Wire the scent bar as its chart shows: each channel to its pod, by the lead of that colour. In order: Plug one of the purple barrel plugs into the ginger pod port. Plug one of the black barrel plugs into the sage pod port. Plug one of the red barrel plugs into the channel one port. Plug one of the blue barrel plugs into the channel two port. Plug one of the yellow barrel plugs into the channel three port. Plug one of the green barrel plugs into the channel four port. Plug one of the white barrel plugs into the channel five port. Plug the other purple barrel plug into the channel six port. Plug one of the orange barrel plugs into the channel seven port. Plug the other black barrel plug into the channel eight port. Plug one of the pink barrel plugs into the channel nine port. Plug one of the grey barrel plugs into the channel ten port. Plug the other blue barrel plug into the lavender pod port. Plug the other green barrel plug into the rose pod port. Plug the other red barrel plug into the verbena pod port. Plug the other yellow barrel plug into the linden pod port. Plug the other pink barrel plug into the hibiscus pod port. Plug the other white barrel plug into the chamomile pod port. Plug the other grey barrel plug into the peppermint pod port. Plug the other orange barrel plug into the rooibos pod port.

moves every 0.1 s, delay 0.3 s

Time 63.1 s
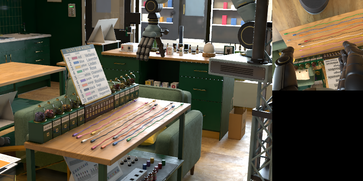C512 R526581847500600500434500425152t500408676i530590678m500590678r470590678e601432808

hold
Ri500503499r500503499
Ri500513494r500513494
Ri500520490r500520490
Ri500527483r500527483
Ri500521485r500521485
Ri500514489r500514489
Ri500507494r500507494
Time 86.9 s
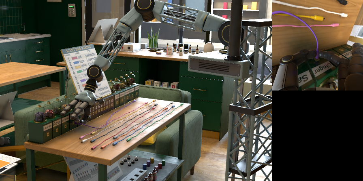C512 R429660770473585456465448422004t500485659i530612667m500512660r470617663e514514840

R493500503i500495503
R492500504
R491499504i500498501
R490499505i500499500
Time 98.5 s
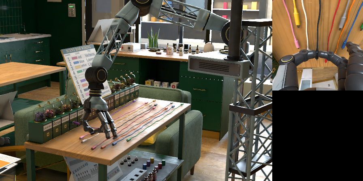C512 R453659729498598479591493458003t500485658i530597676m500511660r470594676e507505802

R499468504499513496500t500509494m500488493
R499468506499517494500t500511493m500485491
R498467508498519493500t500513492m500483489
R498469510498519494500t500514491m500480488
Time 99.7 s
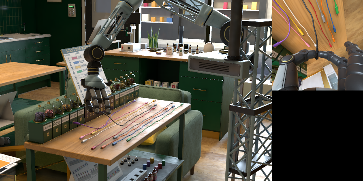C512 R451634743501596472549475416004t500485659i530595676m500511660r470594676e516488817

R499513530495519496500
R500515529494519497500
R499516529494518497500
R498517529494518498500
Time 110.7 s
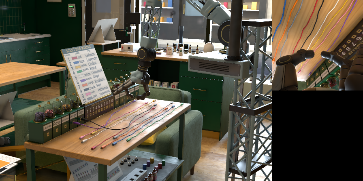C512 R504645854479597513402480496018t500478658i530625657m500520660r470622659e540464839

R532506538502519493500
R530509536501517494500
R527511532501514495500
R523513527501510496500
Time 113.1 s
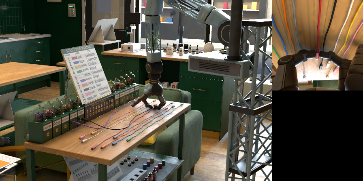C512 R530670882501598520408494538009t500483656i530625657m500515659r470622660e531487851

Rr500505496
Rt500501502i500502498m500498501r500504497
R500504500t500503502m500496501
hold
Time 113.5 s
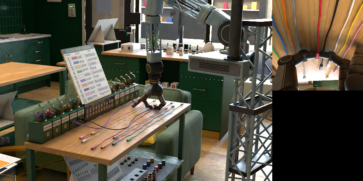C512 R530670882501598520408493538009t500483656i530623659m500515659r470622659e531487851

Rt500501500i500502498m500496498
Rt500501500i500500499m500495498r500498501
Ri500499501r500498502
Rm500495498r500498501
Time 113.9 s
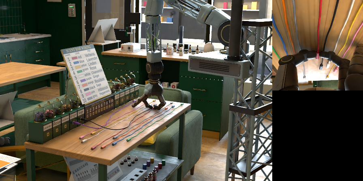C512 R530669882501598520408493538006t500485656i530622659m500514660r470624658e531487851

Rt500502500i500501499m500494497r500500499
R499502500i500499500m500493497r500500499
R499498500t500503500i500498501m500492497r500502499
R500493500i500496503
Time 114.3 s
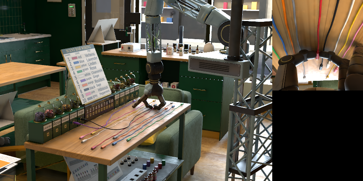C512 R530670882501598520408493538006t500485656i530620661m500514659r470618663e531487851

R500489500t500504499i500494504m500492497r500503498
R500486500t500506498i500494504m500491496
R500484500t500506497i500494504m500490495r500498501
R500482501t500507497i500494504m500489494r500496503
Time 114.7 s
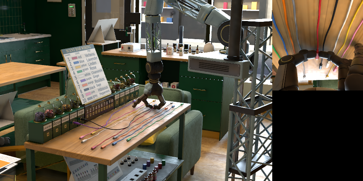C512 R530667882501598520408493538005t500484657i530616664m500512659r470618663e532485850

R500483500i500492505r500495503
R500487500i500492505r500497502
Ri500492505m500488494r500499501
Ri500492504r500501499
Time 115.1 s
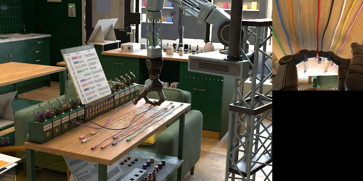C512 R530661882501598520408493538004t500485657i530608669m500512660r470611669e533479847

Ri500493503
hold
R500498500t500507496i500497502r500496502
R499489499500498501500i500498501r500494503
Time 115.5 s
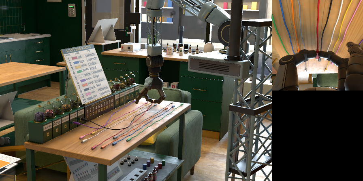C512 R530659882501598520408493538004t500485658i530598675m500512660r470608670e534478846

R497477497500495501500
R493465494500491503500r500494503
R488459490501488504500r500494503
R481458483501484505500t500509495m500486492
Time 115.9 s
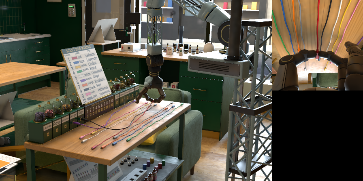C512 R530655882500598520407492535004t500485658i530594676m500512660r470603673e536474845

R475462476500482505500t500510494m500484490r500496502
R468472469500481506500t500512493m500481488r500497501
R464482465500481506500t500513492m500479486e515485498
R463492463499481506500t500514491i500501500m500478485e509494504
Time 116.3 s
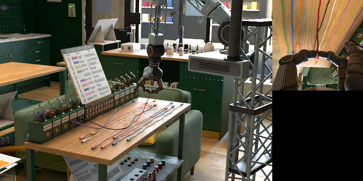C512 R522639875489597520402486515004t500485658i530594676m500512660r470597675e546459840

R462497461498481506500t500515491m500477485r500501500e505500508
R463501460498481506500m500476484e502505511
R464503459498481506500
R466506458497481506500t500516490m500475483r500499500
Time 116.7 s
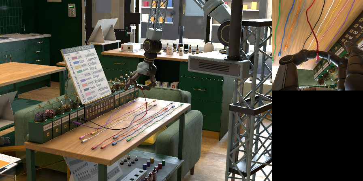C512 R507634860477596515403478489003t500485657i530595676m500512660r470595676e549455838

R466508457497481506500
R467510457496481506500
R468511457496481506500
R469513457496481506500
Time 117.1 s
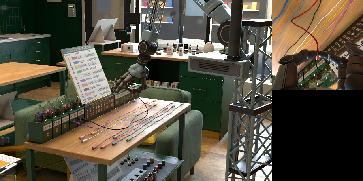C512 R493636843467594505411471465003t500486658i530595676m500512660r470595676e547459842

R469513457495481505500
R469513457495481505500
R468513458495481505500
R467514459494480505500
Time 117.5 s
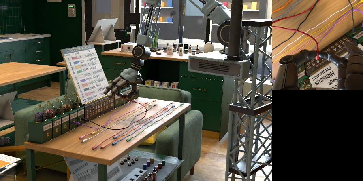C512 R482640828462592493423464447003t500486658i530595676m500512660r470595676e544465846

R465517461494480504500
R463522467494481504500
R462526473494483503500
R464527481495486502500
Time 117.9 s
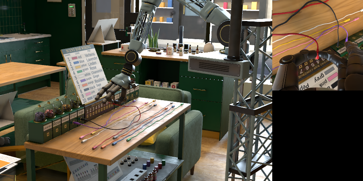C512 R467646808461589474445456429003t500486658i530595676m500512660r470595676e537480854

R468525489496490502500
R475521495497494502500
R482517498498497501500
R489510499
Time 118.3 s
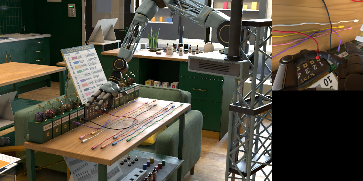C512 R453655799465586462462450422003t500486658i530595676m500512660r470595676e532501862

Rt500512492i500498501m500479486r500498501
Rt500509495i500495502m500484490r500495502
Rt500507496i500496501m500487493r500496502
Ri500499500r500499500
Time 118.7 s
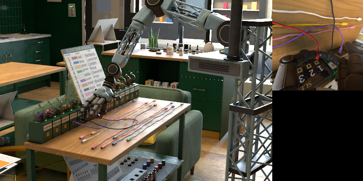C512 R447660798466585459464448422003t500486658i530595676m500512660r470595676e530509864

Ri500516492r500515493
Ri500516492r500516492
Ri500515492r500515492
Ri500515490r500515490
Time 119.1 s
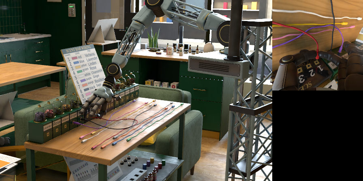C512 R448660798466585459464448422003t500486658i530595676m500512660r470595676e530509864

Ri500514490r500514490
Ri500514489r500514489
Rr500510492
Ri500506495r500507494
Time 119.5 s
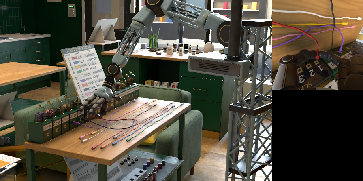C512 R448660798466585459464448422003t500486658i530616664m500512660r470616664e530509864

hold
hold
R496500502499499498500
R492500505499498496500
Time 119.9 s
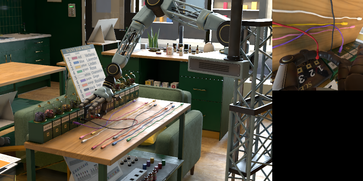C512 R448660798466585459464448422003t500486658i530625656m500512660r470626656e530509864

R491500505
R495500503
R497500501
R497499502
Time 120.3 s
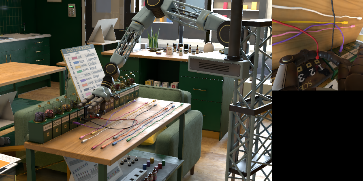C512 R445660800469585458464449422003t500486658i530626656m500512660r470626655e530511865

R496499501e499500499
R497499501e499500499
R498500501e499501499
Re500501500
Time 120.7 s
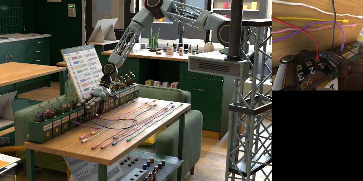C512 R444660800469585458464449422003t500485658i530626656m500512660r470626655e530511865

hold
hold
R499500501500499501500t500501500i500498502m500497499r500498502
Rt500505498i500494505m500492496r500494505
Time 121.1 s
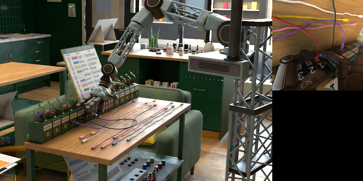C512 R444660801469585458464449422003t500485658i530626656m500512660r470626655e530512865

Rt500509495i500493506m500486492r500493506
Rt500514491i500493506m500479486r500493506
Rt500515490i500492506m500476484r500492506
Rt500517489i500492506m500474482r500492506
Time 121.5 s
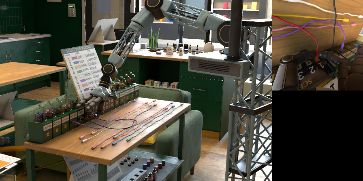C512 R443660801469585458465448422004t500485658i530621660m500512661r470621659e530512865

Ri500492506r500492506
R498500501i500492505r500492506
R497500502i500492505
R496500502i500492505
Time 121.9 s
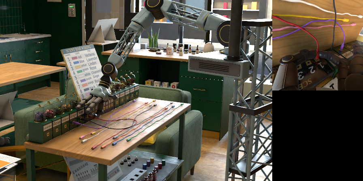C512 R443660801469585458465448422003t500485659i530612667m500512661r470618663e530512866

R494500503i500492505r500492506
R493500504501501500500
R492500505
R491500505
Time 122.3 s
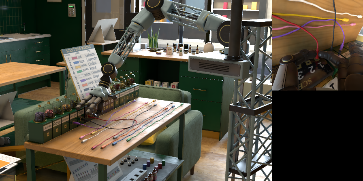C512 R443660801469585457465448422003t500485659i530602673m500512661r470617663e530513866

R490500505
R491500505
R491500504
hold
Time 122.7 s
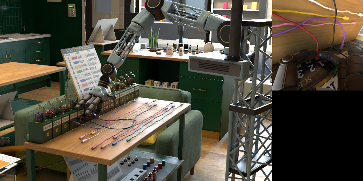C512 R442660801468585457466448422003t500485659i530599675m500512661r470617664e530514867

R495500503
R498501502
R500501501
R501501500
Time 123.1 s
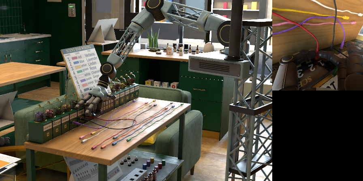C512 R441660801468585457466447422003t500485659i530599675m500511661r470616664e530514867

R499501501
R498501502
R496500503
R495500503
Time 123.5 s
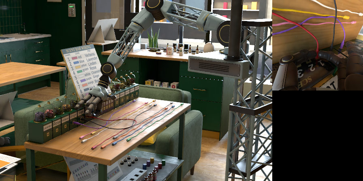C512 R441660801468585457465448422003t500485659i530599675m500512661r470616664e530513866

hold
R496501502
hold
hold
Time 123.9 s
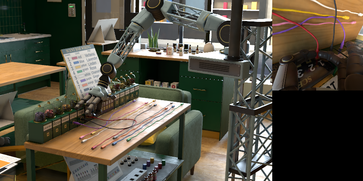C512 R441660801468585457465448422003t500485659i530599675m500512661r470616664e530514867

R497500502t500509495m500486492r500496503
R498500501t500499500m500499500r500500501
Rm500501500
R498501501t500499500
Rt500499500m500501500r500502499
R500501501t500498500m500502500r500501499
R502497502t500494500i500502499m500506500r500502499
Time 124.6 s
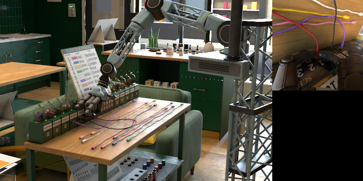C512 R441660802468585458465448422005t500484659i530599675m500512661r470617663e530513866

R505492503t500493499i500513492m500509499r500503497
R510487504t500496499i500519488m500506499
R513485505i500518487m500502499r500506495
R515485504t500501500m500499500r500507494
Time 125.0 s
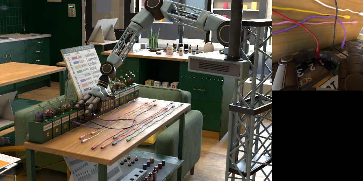C512 R441659802468585458465448422012t500481659i530600674m500516661r470620662e531511866

R514487502i500505496
R509492501r500504496
R504497501r500503497
Ri500505496r500503497
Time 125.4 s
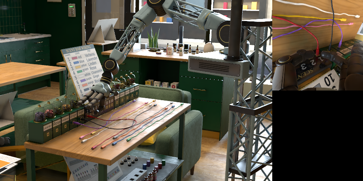C512 R446654804468585458465449422018t500478658i530616664m500520660r470622660e535505868

Ri500504496r500504496
hold
R505497501500501500500
R514493503501502500500r500505496
